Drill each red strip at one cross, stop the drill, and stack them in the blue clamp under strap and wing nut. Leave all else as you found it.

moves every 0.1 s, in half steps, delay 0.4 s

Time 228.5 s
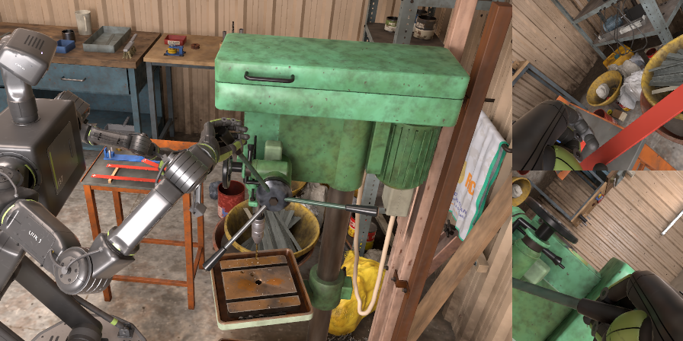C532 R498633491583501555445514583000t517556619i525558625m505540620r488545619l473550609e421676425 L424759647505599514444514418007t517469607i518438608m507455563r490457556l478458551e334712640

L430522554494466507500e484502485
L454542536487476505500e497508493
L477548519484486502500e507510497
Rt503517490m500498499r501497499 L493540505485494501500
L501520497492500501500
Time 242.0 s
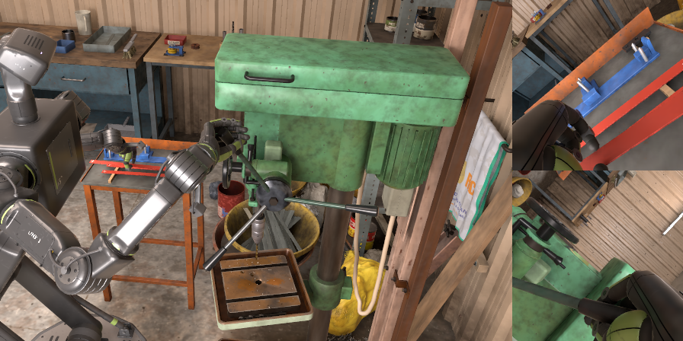C532 R498633491584502555446514583000t516556619i524558625m505539620r489544619l473550609e421676424 L384764664501600509487509401007t518469607i518439608m507455563r490458556l478458551e308715610

L612500428502544499500
L608500430500544500500
L610500429499546498500
Ri497483494 L610500429499546498500e583518539
L609502427499544498500e589516537
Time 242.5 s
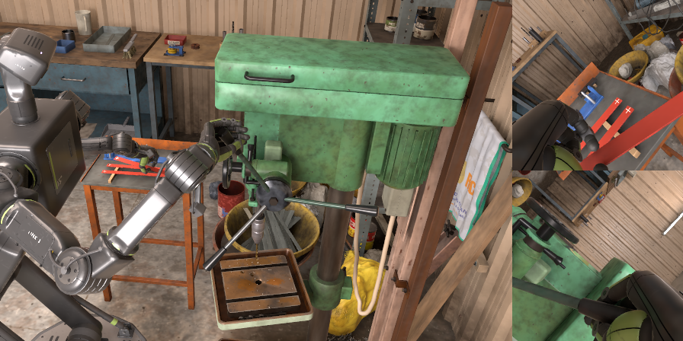C532 R498633491584501555446514583000t516556619i524558625m505539620r489544619l473550609e421676424 L410759648507599514455515412007t518469607i518439608m507455563r490458556l478458551e318720618

L606502424499544498500e592514528
L598504414500546500500e589514516
L588506403501546502500e583512505
L568510391499546503500e574514494
L551512380499544503500e565516484
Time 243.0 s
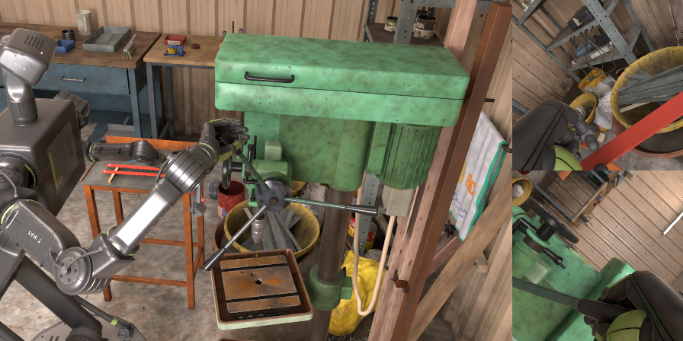C532 R498633491584502555446514583000t516556619i524559626m505539619r489544619l473550609e421676424 L440761629513599510423516438007t518469607i518439608m507455563r490458556l478458551e341727628

L535516372498544505500
L526516369498542507500
L519518369498542507500
L519518367498542507500
L520518366498540507500
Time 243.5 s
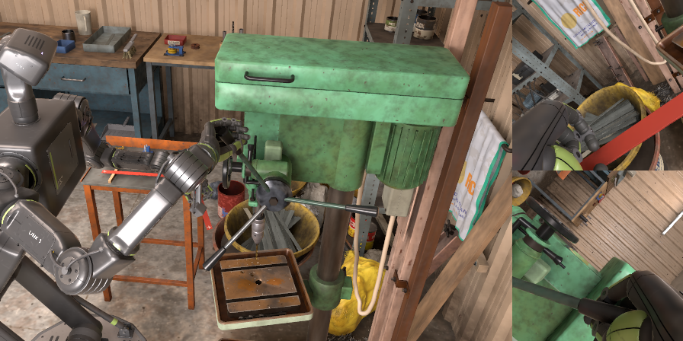C532 R498633491584502555446514583000t516556619i524559626m505539619r489544619l473550609e421676425 L462764598513599504403514480007t518469607i518439608m507455563r490458556l478458551e366732626

L520518366498540507500
L521518368498542507500
L519516373498540507500
L519516380498538507500
L521516392500532506500
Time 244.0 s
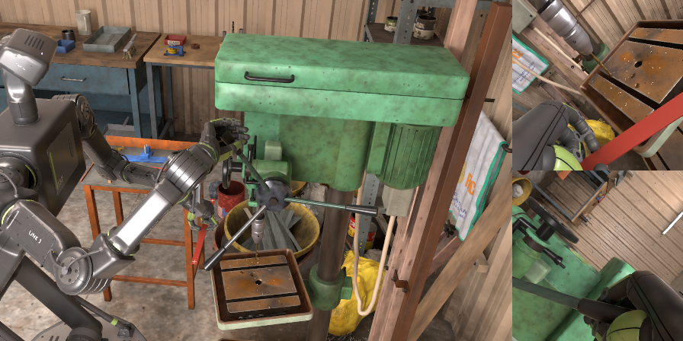C532 R498633491584502555446514583000t516556619i524559626m505539619r489544619l473550609e421676425 L466769566508600500401508515007t518469607i518439608m507455563r490458556l478458551e379736615

L529520412500524504500e559482452
L535524434499514503500e552480461
L534522460498506501500e537486467
L527518475e521492475
L515508488e510496488
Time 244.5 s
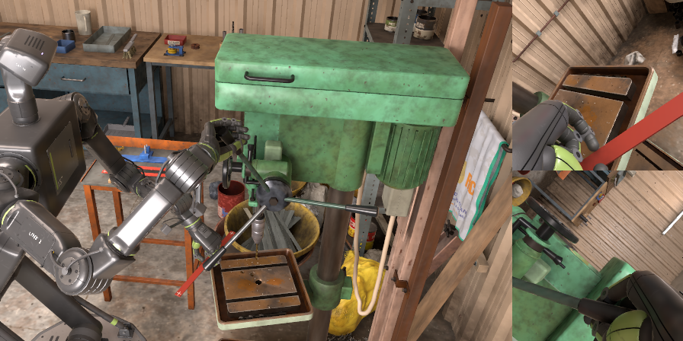C532 R498633491584502555446514583000t516556619i524559626m505539619r489544619l473550609e421676425 L472775533501600499413501549007t518469607i518439608m507455563r490458556l478458551e396736598

hold
hold
hold
hold
hold
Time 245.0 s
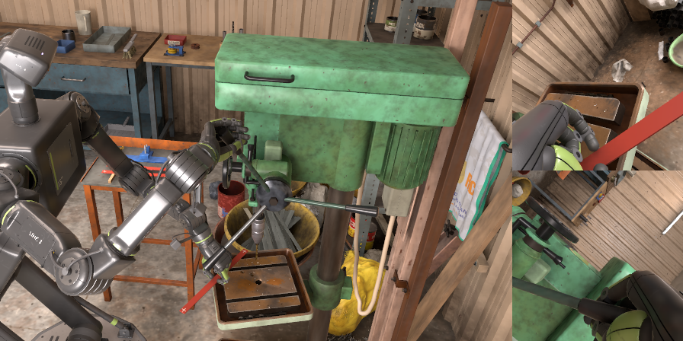C532 R498633491584502555446514583000t516556619i524559626m505539619r489544619l473550609e421676425 L479781523499600498417500555007t518469607i518439608m507455563r490458556l478458551e405732590

L497500499
hold
hold
hold
hold
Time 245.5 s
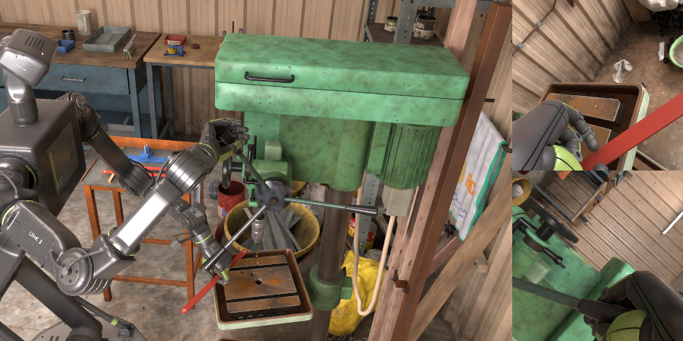C532 R498633491584502555446514583000t516556619i524559626m505539619r489544619l473550609e421676425 L479781523500600498417501555007t518469607i518439608m507455563r490458556l478458551e405732590

hold
hold
hold
hold
hold
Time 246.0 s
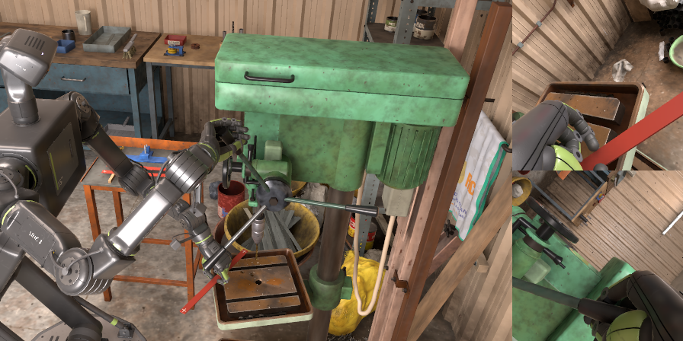C532 R498633491584502555446514583000t516556619i524559626m505539619r489544619l473550609e421676425 L479781523500600498417501555007t518469607i518439608m507455563r490458556l478458551e405733591

L507514489
L516528481
L521532475501502502500
R498506484499498498500 L525528476
R488512485499498492500 L528518477
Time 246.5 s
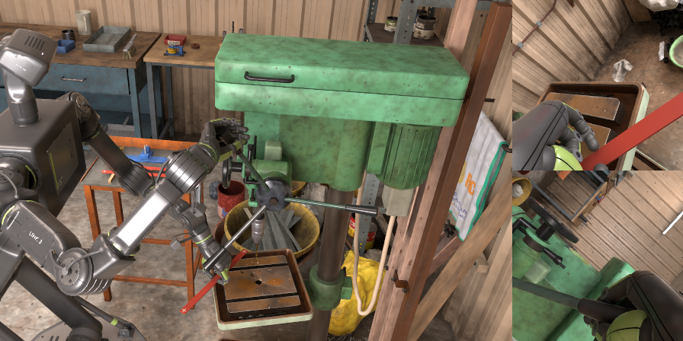C532 R498633491584502555446514583000t516556619i524559626m505539619r489544619l473550609e421676425 L479781523500600498416501555007t518469607i518439608m507455563r490458556l478458551e405733591

R475520486498500484500 L528508477i502508495r500499500
R461530487497500475500t504515491i496483493r500499499 L521504482
R451538488496498467500 L511506489
R445550491496498461500 L505508496t501495497
R441556492497498456500r501500500 L500508496
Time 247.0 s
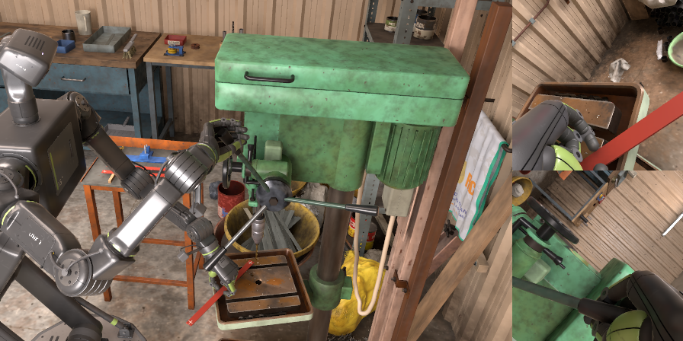C532 R497633491584500555446515583000t516556619i524559626m505539619r489544619l473550609e420677424 L485789518498600498417500556007t518469607i518439608m507455563r490458556l478458551e410730582

R448558492495498459500t505515492r500501500 L499506496
R460550491497498465500r500500499
R473538491497498474500r500499499
R481528490497498482500
R489516489498498490500r500501500
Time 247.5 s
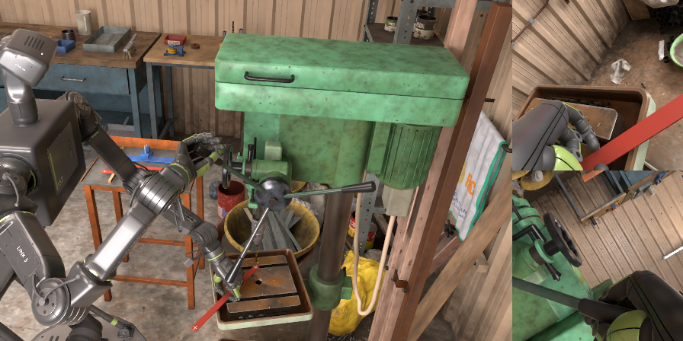C532 R482644492579473555455536582000t516556619i523559625m505539619r489545618l473550609e405695416 L488792515499600498417500556007t518469607i519439608m507455563r490457556l478458551e412727577

hold
hold
hold
hold
hold
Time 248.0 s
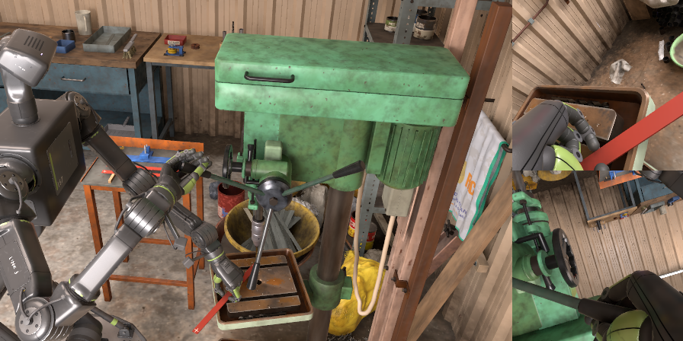C532 R476650493573460556462544581000t516556619i523559625m505539620r488546618l473550609e399702416 L488792515499600498417500556007t519469607i519439608m507455563r490457556l478458551e412727577

hold
hold
hold
hold
hold
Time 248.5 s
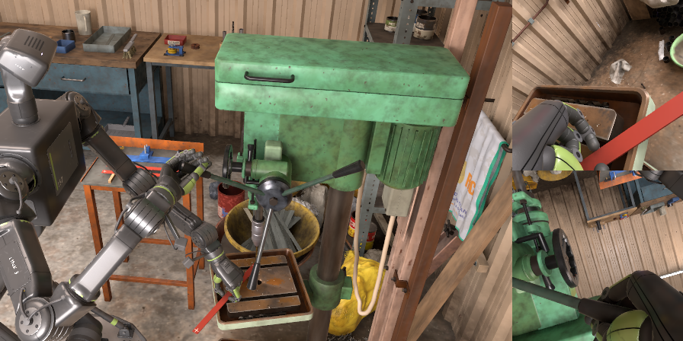C532 R476650493573460556462544581000t516556619i523559625m505539620r488546618l473550609e399702416 L488792515499600498417500556007t519469607i519439608m507455563r490457556l478458551e412727577

hold
hold
Rr500501500
hold
hold
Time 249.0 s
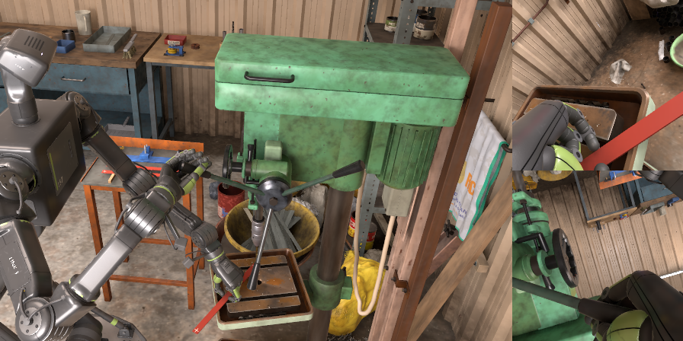C532 R476650493573460556462544581000t516556619i523559625m505539620r488546618l473550609e399702416 L488792515499600498417500556007t519469607i519439608m507455563r490457556l478458551e412727577

hold
hold
R494512489497500493500 L501500504
R488526490498500484500 L503500507t499496498i500505497
R479540491497500475500m500496497 Lt499499499i500502499
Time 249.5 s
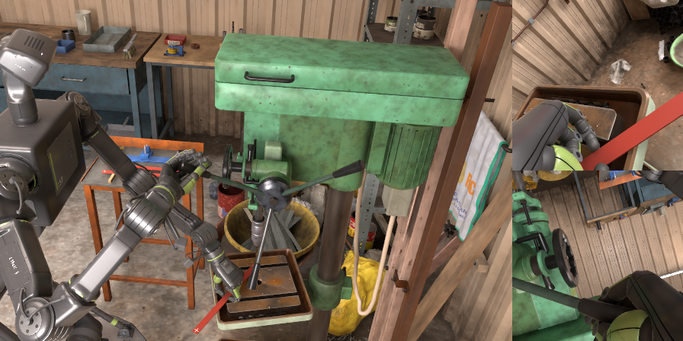C532 R476650493572460556462544581000t516556619i523559626m505539620r488547618l473550609e399702416 L488792515499600498417500556007t519469607i519439608m507455563r490457556l478458551e412727577

R478548491496500472500e462556518 Lt500501500i500499500
R478554491497500469500 Lt500504500i501497500
R482552492497500469500m500497498 L499498498t500505501i500496500
R486540492495500476500i497482493 Lt500503500
R490528491496500484500r500501500
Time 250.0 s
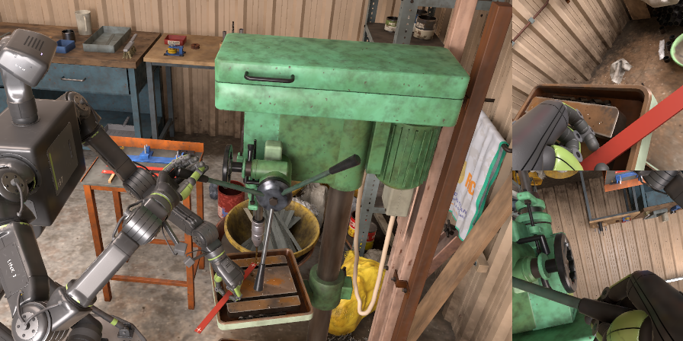C532 R473656493567451556468550581000t516556619i523559626m505539619r488547618l473550609e393711418 L489792516499600498417500556008t519469607i518439608m507455563r490457556l478458551e413727578

R495516491498500490500 L499498498i500499500
hold
Ri496483494m500497499
hold
Ri497482493 Li500499500m500501502r500501501l500501501
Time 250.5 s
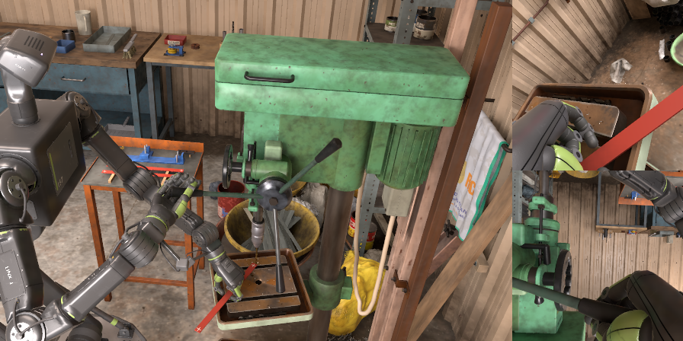C532 R469666493556440557479557580000t516556619i524559626m505539619r488548618l473550609e387720423 L489792516499600498417500556014t519474607i518435608m507455563r490457556l478458551e413727578

Ri498480492
Lr500501502l500500501
Ri497482493 Lt499499500i499500500m500501505r500500503l501501504
Rt503515491i496481493m500496497r500502502 Lm500500506r500501503l501501503
Lm500500506l500501502
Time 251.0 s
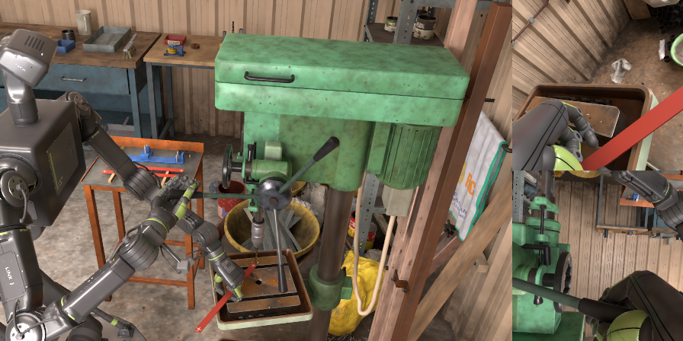C532 R468666493555439557480557580000t516556619i522560626m505539620r488549618l473550609e386721424 L489792516499600498417500556014t519474607i518434608m507455563r490457556l478459551e413727578

Ri497481492r500501501 Lm500500505r500500502l501501503
Ri497479491r500499500 Lr500500502
Ri497480492
Ri498480492 Lr500500502l500500502
Rt505516491i500477490
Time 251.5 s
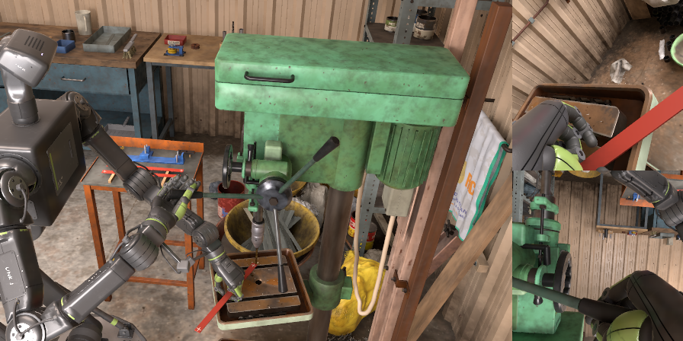C532 R468666493555439557480557580000t515556619i522560626m505539619r488550620l473550609e386721424 L489792516499600498417500556013t518473607i517434607m507456571r490459560l478460555e413727578

Ri498479491 Lr500500502
Rt505516491i499478491
Ri502474489m500497499 Lr500501501
Ri503473488
Ri500476489 Lr500501501
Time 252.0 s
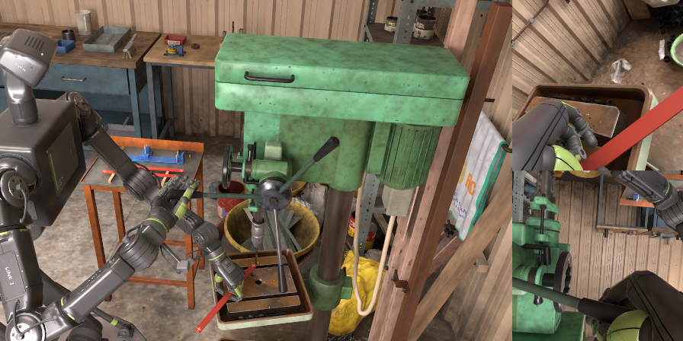C532 R468666493555439557480557580000t515556619i521559626m505538619r488550620l473550609e386721424 L489792516499600498417500556013t518473607i517434608m507456573r490459563l479461558e413727578

Ri498480491
Ri497483493m500497498 L499500498
Ri496485494r500499500 L499502498
Ri498481493 L497502499
Li500499501
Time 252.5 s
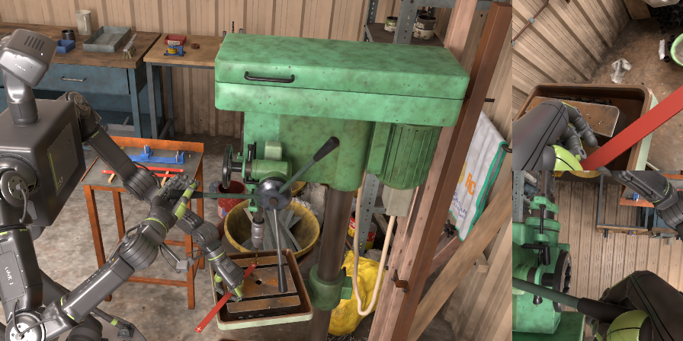C532 R468666493555439557480557580000t516556619i523558625m505538620r488549620l473550609e386721424 L489792516499600498417500556013t518473607i517434608m507456573r490460565l479461559e413727578

Ri497482493 Lt500495500i501504501m499500501l500500501
Ri496483493
Li500504500m500500501
Ri497482493 Lt499501499i500505500
Ri497482492 Lt499502499
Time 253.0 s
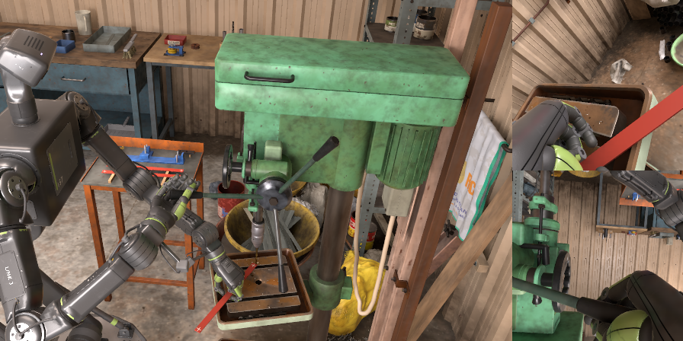C532 R468666493555439557480557580000t516556619i524558626m505538619r488549620l473550609e386721424 L489792516499600498417500556012t518473607i517434607m507456573r490460566l479461559e413727578

Lt500500499i500501500
Ri496483493 Lt500496498i500501499m500500498r500500499l500500498
Lm500500497r500500497
Lt500495498i500503499m500500497l501500497
Rt505515491i497482493 Li501505499m500500497r500500497
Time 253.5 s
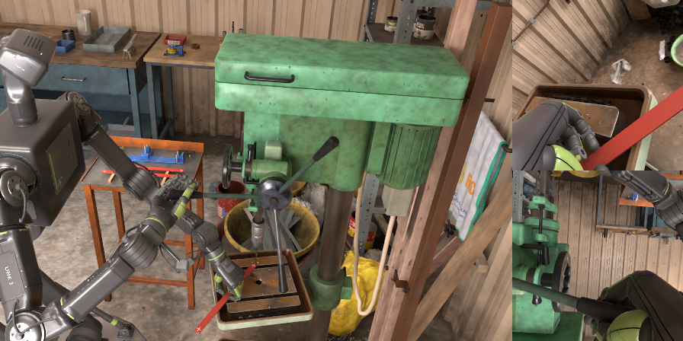C532 R468666493555439557480557580000t516557619i524558625m505538619r488549620l473550609e386721424 L489792516499600498417500556008t518471607i518440607m506457574r490460566l479461560e413727578

Lt501495498m500500497r500500497l501499497
L502500495t501494498i501506498m500500497
Ri497481492 L505502492t500494497m500500497r500500497l500500498
L507502491t500495498i501505498m500500497l500500498
L507500491t499497499i500502499
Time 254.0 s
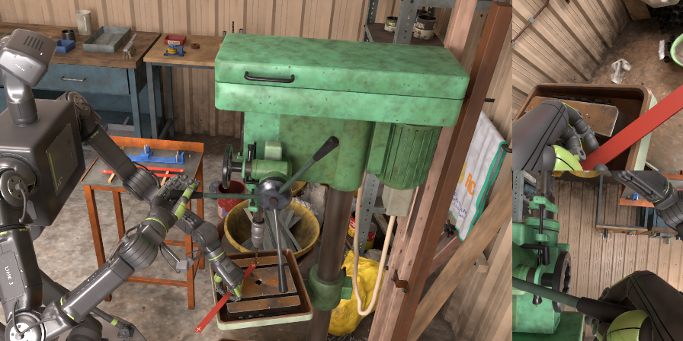C532 R468666493555439557480557580000t516557619i523559625m505538619r488549620l473550609e386721424 L489792516499600498417500556007t518469607i518439607m507456571r491460563l479461557e413727578

Ri498480492 Lt499499500i500501500m500500501r500500501l500500501
Lt500501500i500498500m500500502
Ri497482492 Lt499503500i500496500
Ri495484494 Lt499504500i500495500
Ri496484494r500499500
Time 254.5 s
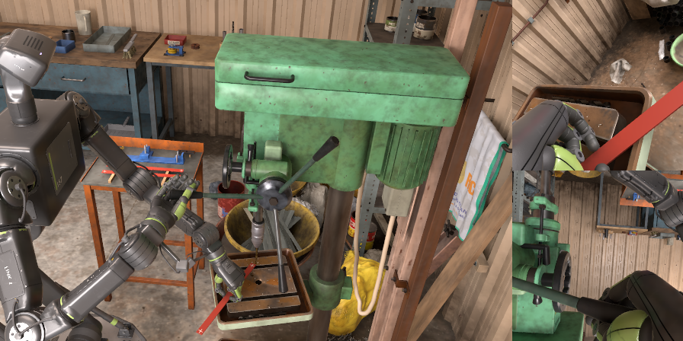C532 R468666493555439557480557580000t515557619i522559626m505538619r488549620l473550609e387721424 L490792515498600498417500556007t519470607i518440607m507456566r491460559l479460553e414726576

Ri497482492 Lt499501499
Ri497481492 L499498498
Li499500500
L499496498
Ri498481492 L499494498t499500500i499500501
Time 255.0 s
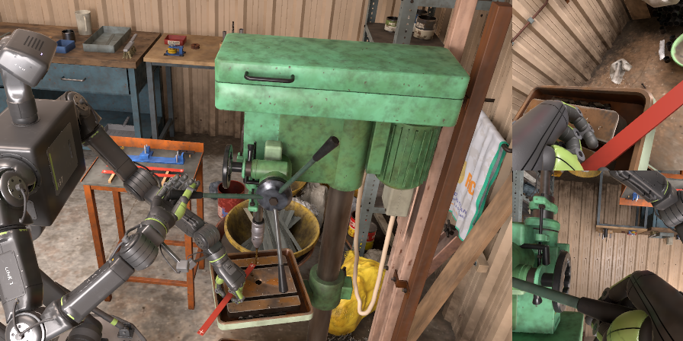C532 R468666493555439557480557580000t516557619i523559626m505538619r488549620l473550609e386721424 L490792514499600498417500556013t519474607i518435607m507456568r491460560l479460555e414726575

Ri498480492
hold
Ri498481492 Lt499499500
Lt500498500i500499500m500500503r500500502l500500502
Ri497482493m500498499 Lm500500504l500500503
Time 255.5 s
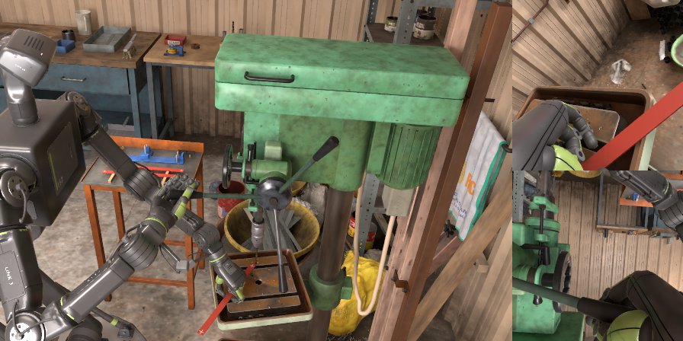C532 R468666493555439557480557580000t515557619i522559625m505538619r488549620l473550609e386721424 L490792514499600498417500556014t519475607i518435607m507456568r491460560l479460555e414726576

Ri495485495 Lt500499500m500500505
Li500499500r499500502l500500502
Rt505514492i496482493 Ll500500502
Ri497480492 L499498498r500500502
Ri498479491 Lr500500502
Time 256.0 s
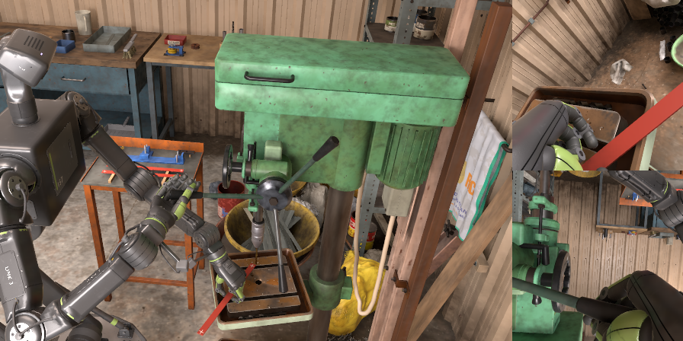C532 R468666493555439557480557580000t516557619i525558625m505538619r488548620l473550609e386721424 L490792515499600498417500556013t518473607i517434608m507457571r491460562l479461556e414726576

hold
Ri497481492
Ri495486495
Ri496485494
Ri497481492
